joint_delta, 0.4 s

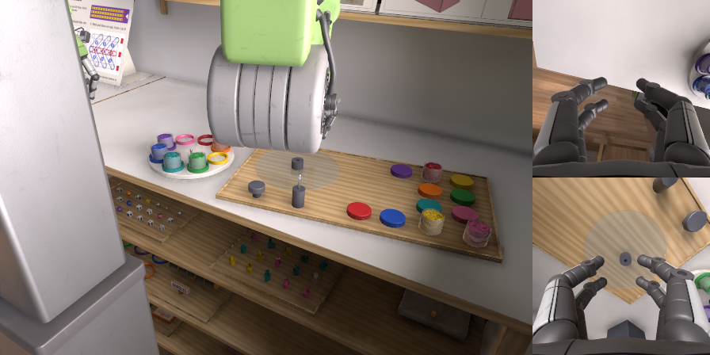R joints -20 -6 59 59 121 147 -1, 492 -48 903, 0 1 -100, -79 62 1, 46, tips 18 -31 147, 18 31 146, -18 31 147, -18 -31 147. L joints 50 -27 88 50 57 -145 111, 328 496 935, 0 0 -100, 23 -97 0, 40, tips 18 28 147, 18 -28 147, -18 -28 146, -18 28 147. Torso joints 725. Base. Camera -256 -385 1277, 74 43 -52, 51 -86 1

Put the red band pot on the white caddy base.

R628542488452526461401501i500499500m500500500r500500500 L500502493505500500500501t500500500i500500500m500500500r500501500 T501 B500500500
